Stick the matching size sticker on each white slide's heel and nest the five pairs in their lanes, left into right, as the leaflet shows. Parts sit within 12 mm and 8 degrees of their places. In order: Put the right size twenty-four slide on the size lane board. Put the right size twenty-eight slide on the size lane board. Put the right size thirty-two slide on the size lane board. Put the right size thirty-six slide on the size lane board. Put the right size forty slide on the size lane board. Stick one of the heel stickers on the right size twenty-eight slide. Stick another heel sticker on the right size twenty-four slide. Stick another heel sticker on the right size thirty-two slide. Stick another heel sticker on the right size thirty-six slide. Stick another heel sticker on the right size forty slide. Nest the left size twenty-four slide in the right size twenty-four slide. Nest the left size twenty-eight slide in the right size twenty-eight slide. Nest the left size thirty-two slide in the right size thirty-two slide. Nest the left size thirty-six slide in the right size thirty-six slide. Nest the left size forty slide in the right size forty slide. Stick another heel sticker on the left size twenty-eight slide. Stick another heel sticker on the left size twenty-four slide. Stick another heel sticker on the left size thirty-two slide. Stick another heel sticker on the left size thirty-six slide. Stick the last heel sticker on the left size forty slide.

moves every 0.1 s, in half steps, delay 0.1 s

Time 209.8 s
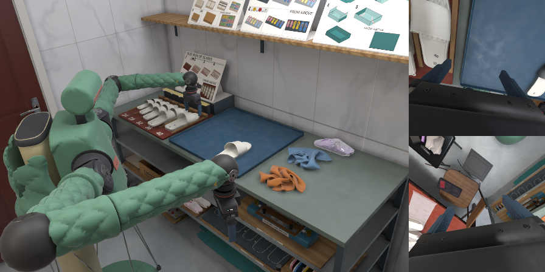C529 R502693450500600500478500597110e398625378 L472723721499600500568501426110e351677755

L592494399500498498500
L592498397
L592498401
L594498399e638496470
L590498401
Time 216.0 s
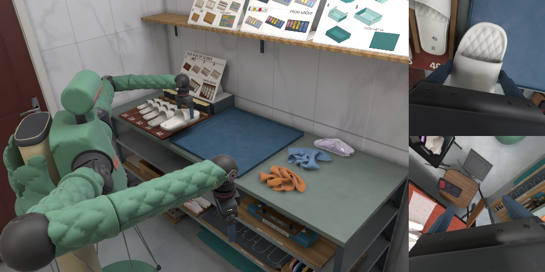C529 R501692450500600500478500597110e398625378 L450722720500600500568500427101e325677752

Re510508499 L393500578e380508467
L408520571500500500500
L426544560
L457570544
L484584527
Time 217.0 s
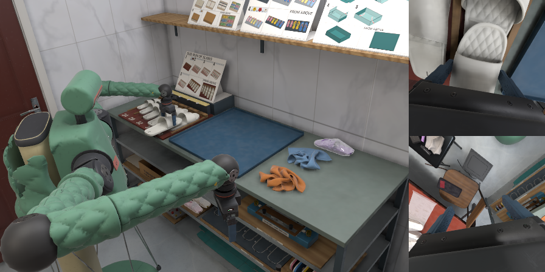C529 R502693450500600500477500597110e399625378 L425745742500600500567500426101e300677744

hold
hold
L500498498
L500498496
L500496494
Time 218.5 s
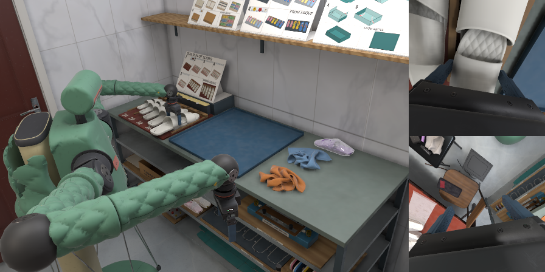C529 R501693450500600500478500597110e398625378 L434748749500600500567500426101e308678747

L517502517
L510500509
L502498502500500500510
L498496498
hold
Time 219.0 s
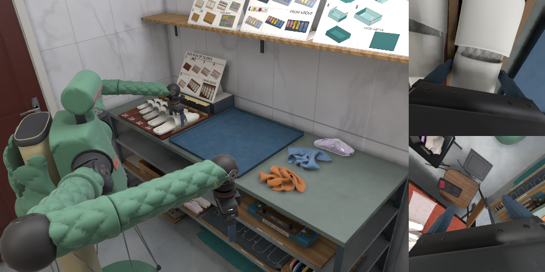C529 R501693450500600500478500597110e398625378 L437748752500600500567500426110e312678748

hold
hold
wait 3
L496494500
hold
hold
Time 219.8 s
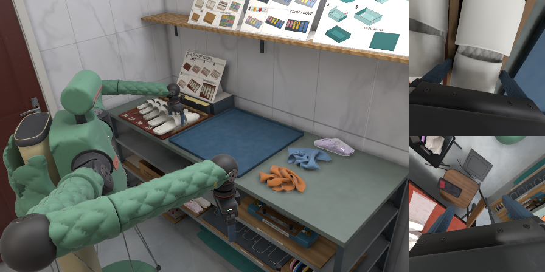C529 R501693450500600500478500597110e398625378 L437748752500600500567500426110e312678748

hold
L498464498
L500426500502502498500
L506398508504512494500
L513388517511526491460e500504502
L524416532521544483460e498506502
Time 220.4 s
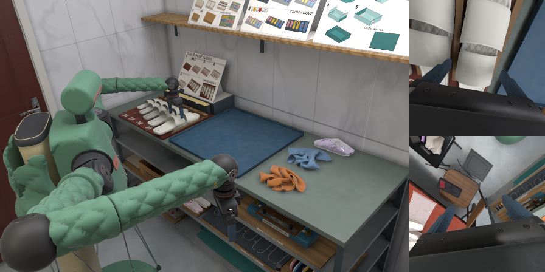C529 R501692450500600500478500597110e398625378 L438731754503600502562500422110e310677748

L533454544531558478460e492504498
L537480552537564480500e490500499
L537494552541564482460e488500497
L539498552545564485466e488500497
L537498548549560487500e488500497
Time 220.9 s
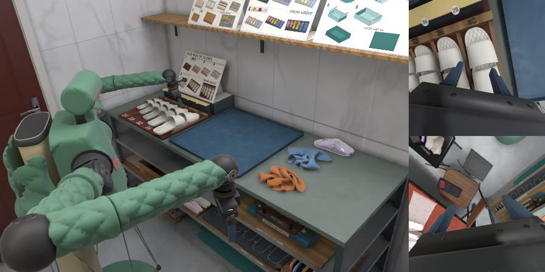C529 R501693450500600500478500597110e398625378 L448722767527593526513523404040e307678747

L539498548553558489500e490500497
L539498550556556493500e494498500
L539500552558554497500e500496500
L539504552560550500500e506498504
L539516548554540501500e516502507
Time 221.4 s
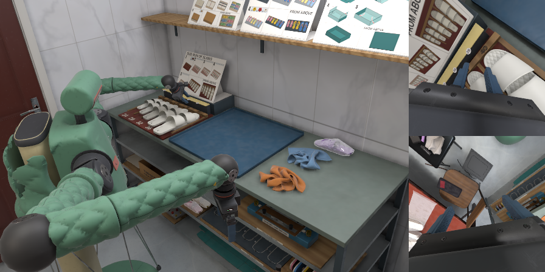C529 R501692450500600500478500597110e398625378 L458722780549575545472563427036e305677746

L538526542542528501500
L532534536528518500500
L526536528516510499500
L513522513
L502506502
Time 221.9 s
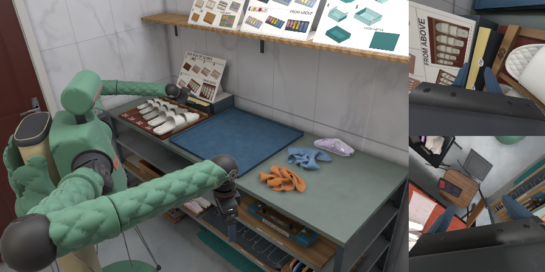C529 R501693450500600500478500597110e398625378 L467730791560558555457582461036e310678748

hold
hold
hold
hold
hold
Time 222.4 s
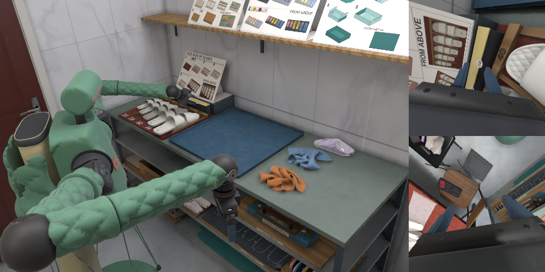C529 R501692450500600500478500597110e398625378 L468731792561557555458582461036e311678748

L508502504
L515508511
L515510511
L510506509
L504500502
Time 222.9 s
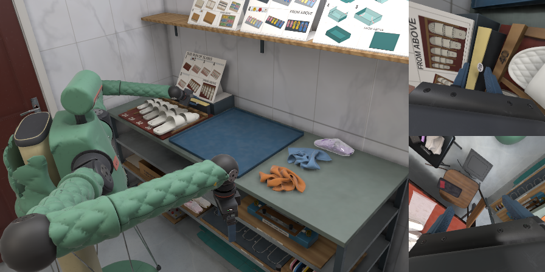C529 R502693450500600500478500597110e398625378 L471734794561558555457582461036e314678749

L502498500
hold
hold
L498496498500500500464
hold
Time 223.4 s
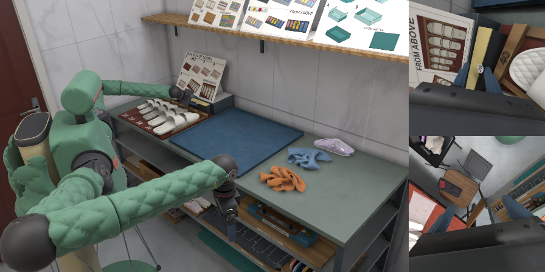C529 R501692450500600500478500597110e398625378 L471734795561557555458582461036e315678749

hold
hold
hold
hold
hold
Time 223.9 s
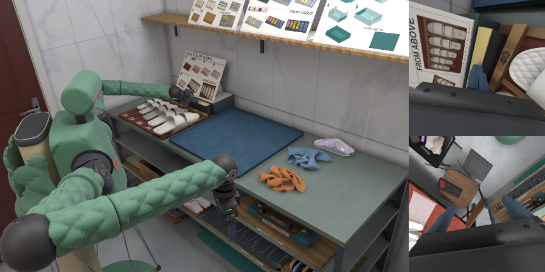C529 R501692450500600500478500597110e398625378 L471734795561557555458582461000e315678749

hold
L490466491
L479440487500500500510
L450440493498500502500
L418456503496500506500e435498478
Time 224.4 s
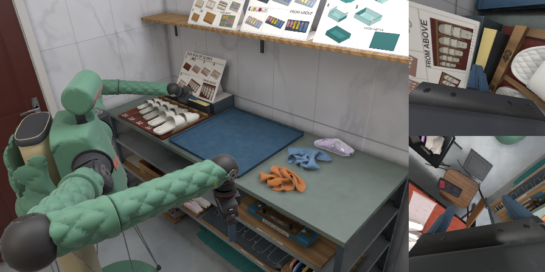C529 R502692450500600500477500597110e398625378 L468727793560558555457582461004e312678748

L389474511494500508500e412496465
L375490519494500508500e406492458
Re510500501 L366498524491500510500e403486452
L366498524491500510500e409484448
L364498522491500510500e413478445
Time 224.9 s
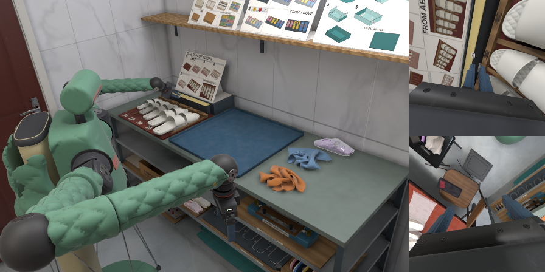C529 R501692450500600500478500597110e398625378 L436723798556566551452575456010e288675738

L366494522491500510500e417478443
L369494520491500510500e421482441
L368496522491500510500e429478442
L366498524491500510500e433476440
L368500524491500510500e439486442
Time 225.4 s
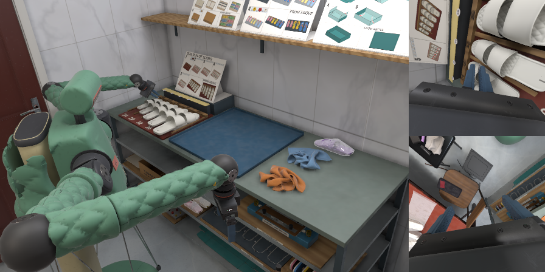C529 R501693450500600500478500597110e399625378 L400723804550574545445567450010e264670721

L390518523494500508500
L420544525496500506500
L461566524496500506500
L495576522e517514519
L511572517e521520523
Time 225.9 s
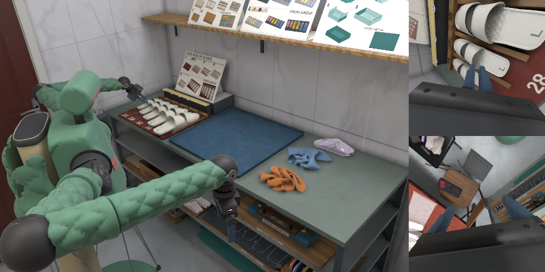C529 R501693450500600500478500597110e399625378 L379736811545579541441561447010e257669713

L511556513
L506528504
hold
hold
hold
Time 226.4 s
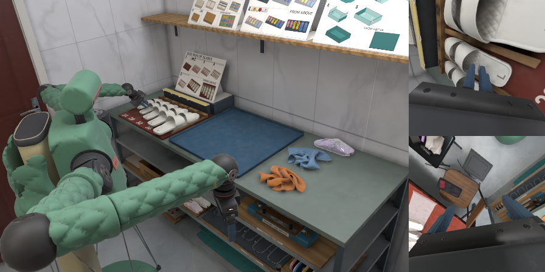C529 R501692450500600500477500597110e399625378 L380744813545579541441561447010e259670716

hold
hold
hold
L500498498
hold
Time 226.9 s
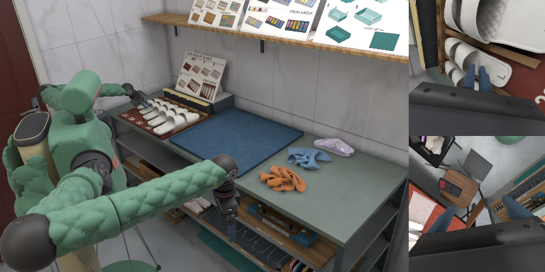C529 R501692450500600500478500597110e399625378 L381744813545579541441561447010e259670716

hold
hold
L492500494494500508500
L485506487485500517500
L485510485479500523500
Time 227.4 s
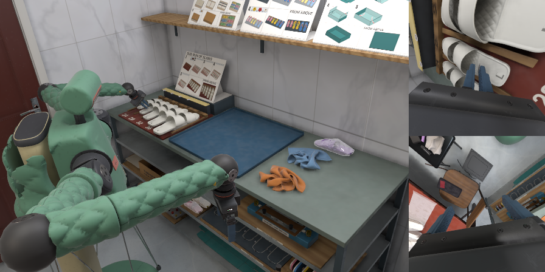C529 R501692450500600500478500597110e399625378 L380745812542582538439557444010e260669717

L487510485476500527500e534480528
L487508485474500531500e542486535
L487504489472500532500
L489504489472500532500
L491506489474500529500
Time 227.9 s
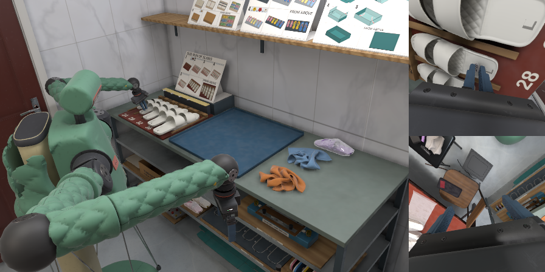C529 R501692450500600500478500597110e399625378 L376748809517597516428524434010e269664724

L492506492483500519500
L492506494491500511500
L494506496
L496506496
L496504496
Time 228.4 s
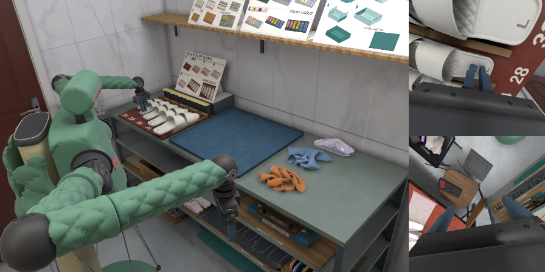C529 R501692450500600500478500597110e399625378 L375751808505600505426507433011e277662730

L496502496500500500503
hold
hold
L498502498
L498504498
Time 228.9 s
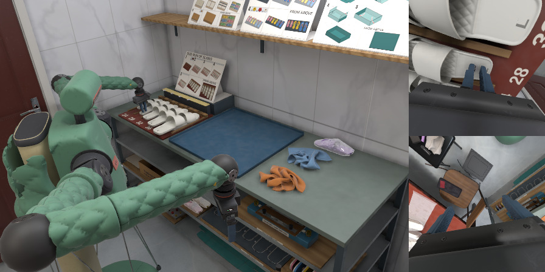C529 R501693450500600500478500597110e399625378 L374752807505600505426507433014e277662730

L496504496
L496504496500500500504
L496504496
hold
hold
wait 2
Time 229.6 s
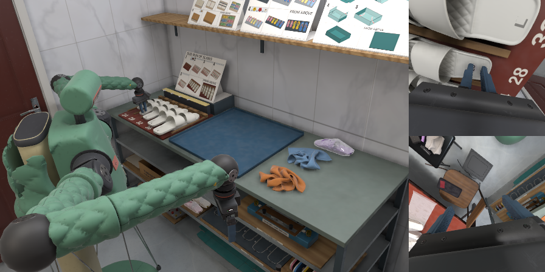C529 R501693450500600500478500597110e399625378 L374752807505600505426508433018e276662729

L498490498e502506502
L498476498500500500500e496504498
L494474496506500492500e479500485
L490482491513500485525e462500472
L487490489515500483500
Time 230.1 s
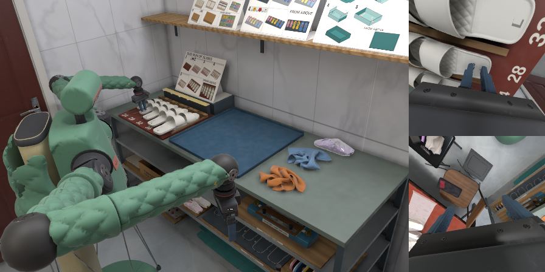C529 R502692450500600500477500597110e399625378 L373749807509599508427512433018e274662728

L489496489515500483529
L494498494511500489500
L498496498
hold
L498500498
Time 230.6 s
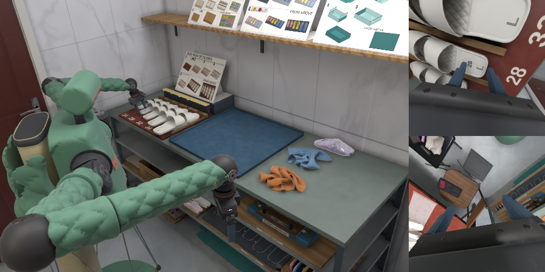C529 R501692450500600500478500597110e399625378 L372748805518597517428525435047e266663721

L498510498
L496520498
L498526498
L498524498
L498514498e504508504
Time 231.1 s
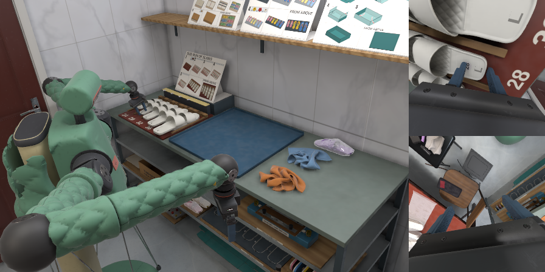C529 R501692450500600500477500597110e399625378 L372753805518597517428525435047e267663722

hold
hold
hold
L498494498
L498474498
L498442500502500496500e483496485
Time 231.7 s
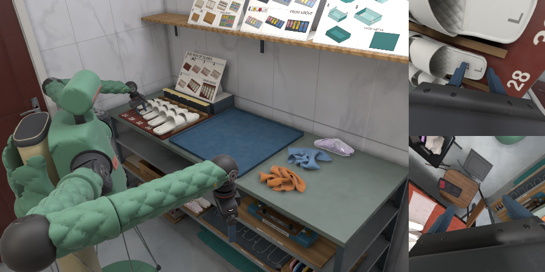C529 R501693450500600500478500597110e399625378 L372752805519597517429525435047e266663721

L500414498506500492500e473498476
L506388498511500487500e470496472
L520382503515500483489e477498479
L557406515519500479500e498510500
L597444528524500475500e526524528
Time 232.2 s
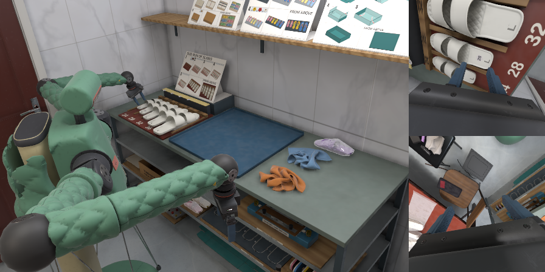C529 R501692449500600500478500597110e399625378 L375727806529592527432539438047e261663717

L620476535524500473500e544530543
L624494537524500473500e549528545
L626498536524500473500e555528547
L622496533524500473500e559528548
L622498533524500473500e569526550
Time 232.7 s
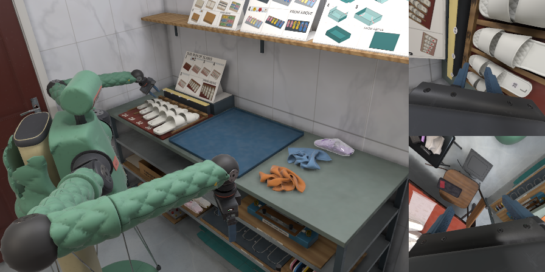C529 R502692450500600500477500597110e399625378 L407722816549575545445566449036e274671729

L618502533524500475500e571528548
L596516532517500481500
L569524526511502487500
L543534523506500494500
L529532518504500496500
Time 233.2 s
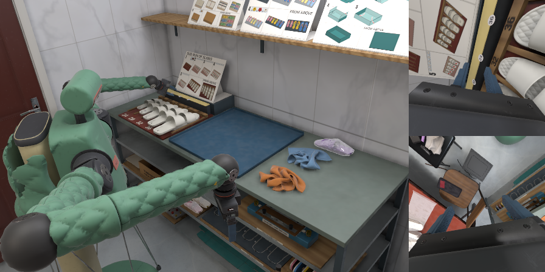C529 R502693450500600500477500597110e399625378 L433727826560559554457581460036e290675739

L515518509
hold
hold
hold
L498498498
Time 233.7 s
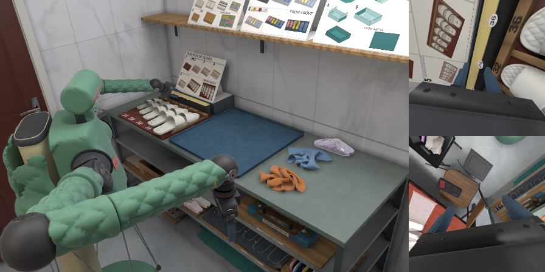C529 R501692450500600500478500597110e398625378 L436731828561557555458582461036e293676740

hold
hold
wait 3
L498494496
hold
L498494498
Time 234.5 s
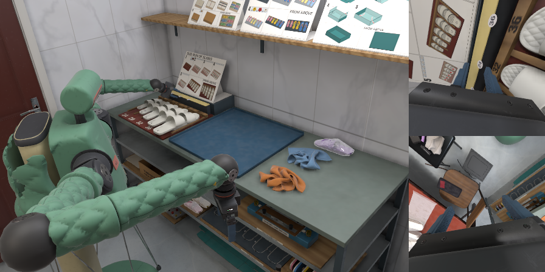C529 R501692450500600500478500597110e399625378 L436731827561557555458582461036e293676740

hold
hold
L506502504
L511510509
L511510509
L508506508
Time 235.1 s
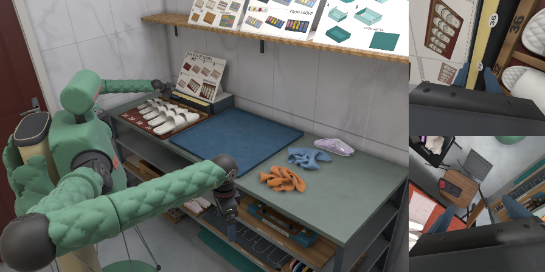C529 R501692450500600500478500597110e399625378 L438733829561557555457582461036e295676741

L504500504
L502496500
hold
L500496498500500500464
hold
hold
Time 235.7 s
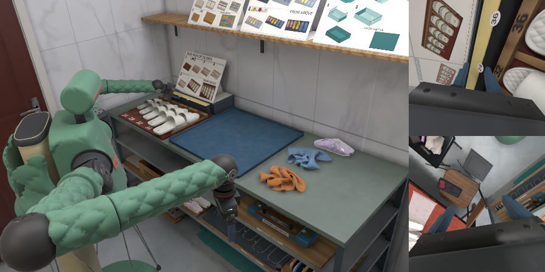C529 R501692450500600500478500597110e398625378 L439734830561558555457582461036e297676742

hold
hold
hold
hold
hold
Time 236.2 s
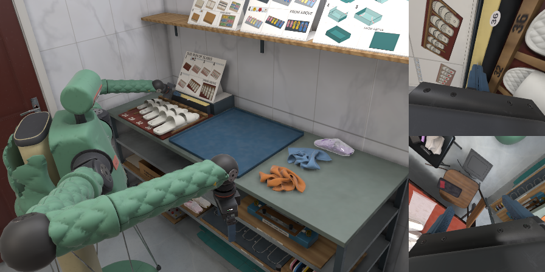C529 R501692450500600500478500597110e398625378 L439734830561558555457582461000e297676742

hold
hold
L492468492e490506495
L481444487500500500510
L457442485498500502500
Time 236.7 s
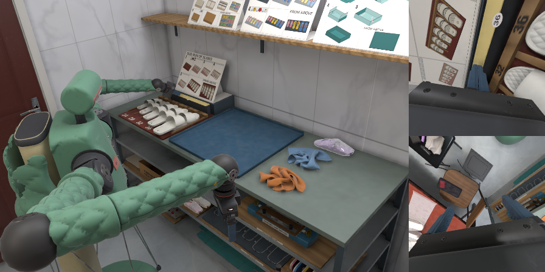C529 R502693450500600500477500597110e398625378 L438730830561557555458582461000e295676742

L430454490496500506500
L402472496493500510500e440486466
L382488501491500510500e430486458
L372494502489500511500e433482456
L374496502489500511500e439482456
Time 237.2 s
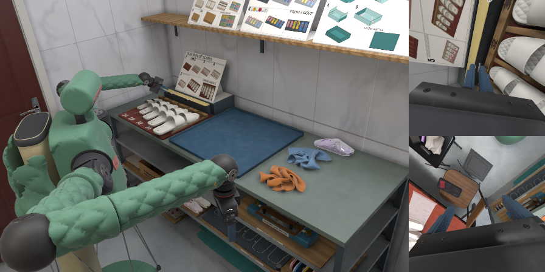C529 R501692450500600500478500597110e398625378 L411722828556566551451575456010e276672730

L372496502489500511500e437486452
L376496501489500511500e446492457
L372498502489500511500e445492453
L378506505489500511500e454496459
L407528508491500510500e471502474
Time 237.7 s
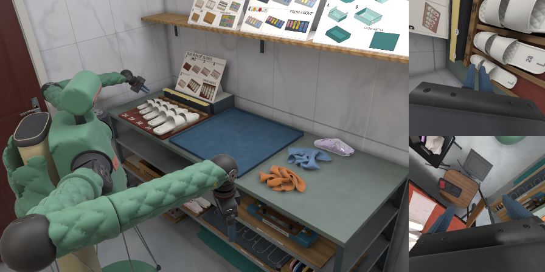C529 R501692450500600500478500597110e399625378 L376723829548576544444565449010e260669717

L441552513494500508500e492508494
L477570517e511508511
L505572516e523514521
L513564513e521516521
L511548509e517512517
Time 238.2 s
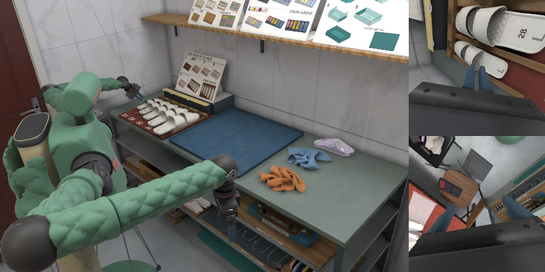C529 R502693450500600500478500597110e399626378 L370740833546579541442562447010e262672718

Re500500498 L504524504
Le506500504
L498494496
hold
hold
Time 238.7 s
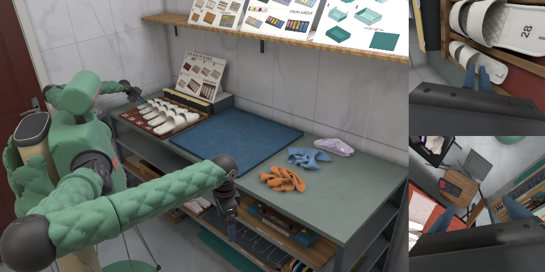C529 R501692450500600500478500597110e399626378 L371745834545579542442562447010e264673720

hold
hold
hold
L492502494491500510500
L487508487485500519500
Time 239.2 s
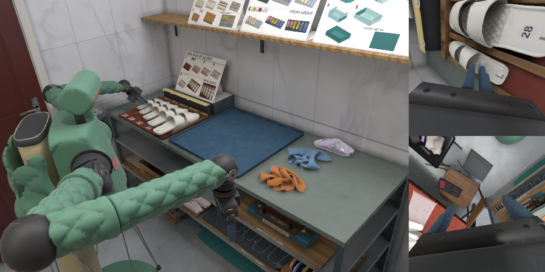C529 R501692450500600500478500597110e399626378 L371746834543581540440559445010e265672721

L487510485478500525500
L485510485476500527500e534482526
L487508487474500529500e544484533
L487506487472500530500e552484537
L489504489472500530500e554490537
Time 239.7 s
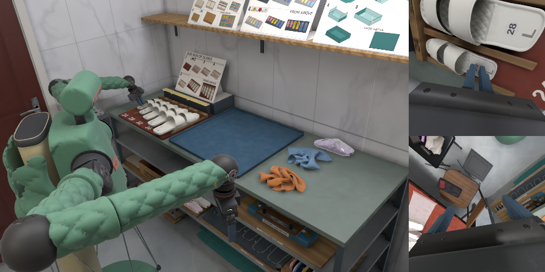C529 R501692450500600500478500597110e399626378 L368749831524595522430532436010e272668727

L489504491474500529500
L492504492483500521500
L494506494491500513500
L494506494496500506500
L494506496
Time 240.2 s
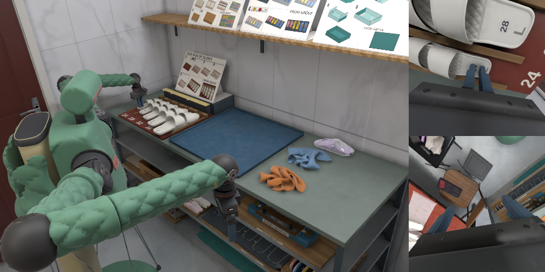C529 R501692450500600500477500597110e399626378 L366751829505600505426507433010e282666734

L496504496
L496500496500500500503
hold
hold
L500502498
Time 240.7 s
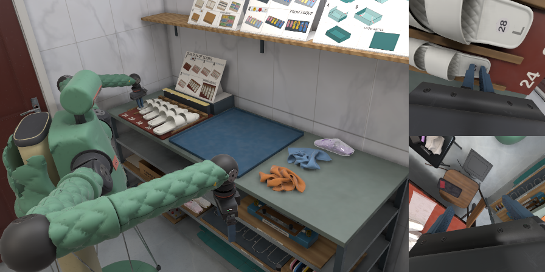C529 R501693450500600500478500597110e399625378 L365752829505600504426507433013e283665734

L500506500
L498506498
L496506496500500500505
hold
hold
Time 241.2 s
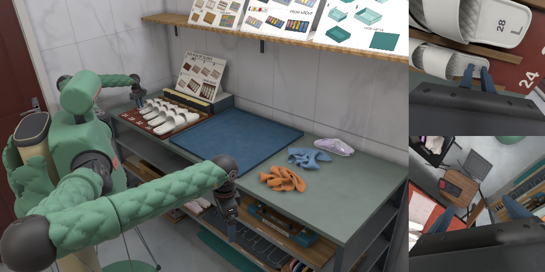C529 R501693450500600500478500597110e399625378 L365752828505600505426507433018e282665734

hold
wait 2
L498490500
L498478498502500500500
L496476496506500492500
L490482491513500487518
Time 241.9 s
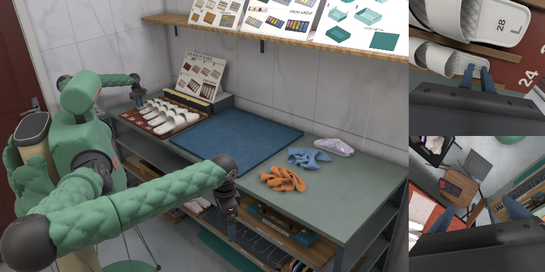C529 R501692450500600500478500597110e399625378 L365750828506600506426508433018e280664732

L487490489515500485500e458504471
L491496489513500483522e462508474
L496498494509500489500e477510485
L498500498
L500510498
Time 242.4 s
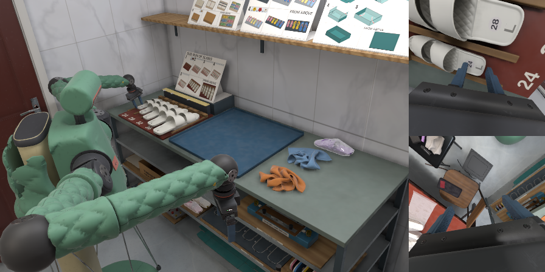C529 R501692450500600500478500597110e399626378 L363749827517597516428523435041e272666727

L498518500
L498522498
L496522496
L498512496
hold
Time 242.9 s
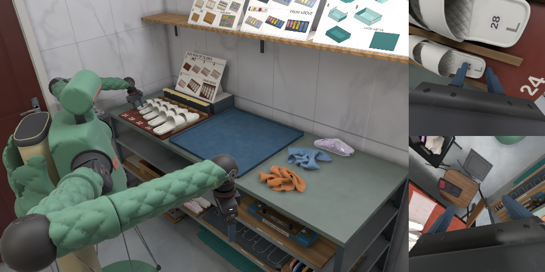C529 R501692450500600500478500597110e399625378 L363753827518597517428524435042e272666727

L498510498
hold
hold
hold
hold
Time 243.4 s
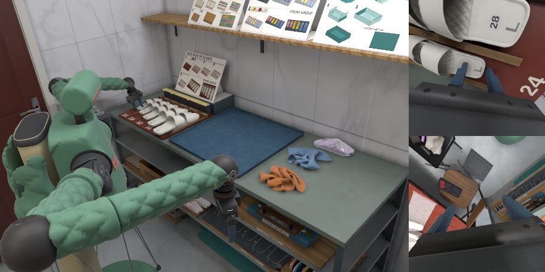C529 R501693450500600500478500597110e399626378 L363753827518597517428524435042e273666727

L498494498
L498474498500500500500
L500440498504500496500e483498487
L500410498506500492500
L504386502511500487500
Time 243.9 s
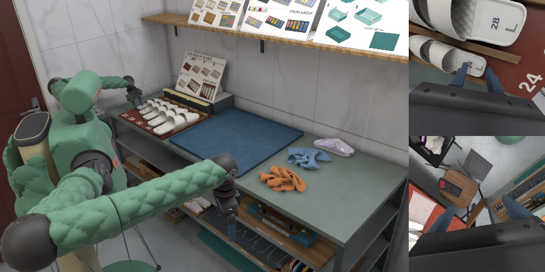C529 R501692450500600500477500597110e399625378 L363745827520596518429527435041e269665724

L515380511515500483495e477498481
L546406539524500475500e496522500
L576448567528500468500e519534519
L595478584530500466500e536542532
L599494586530500466500e548544539
